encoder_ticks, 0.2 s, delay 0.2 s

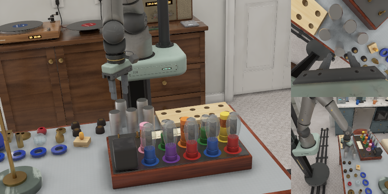R joints 25 24 10 123 -8 34 -54, 442 -117 129, 0 0 -100, 71 -71 0, 52. Torso joints 509. Base. Camera 1767 -186 675, -91 11 -39, 15 99 -7
2332,2322,2164,3445,1961,2429,1431,52,509,0,0,2048

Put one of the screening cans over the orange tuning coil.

2328,2332,2161,3447,1957,2419,1436,52,509,0,0,2048
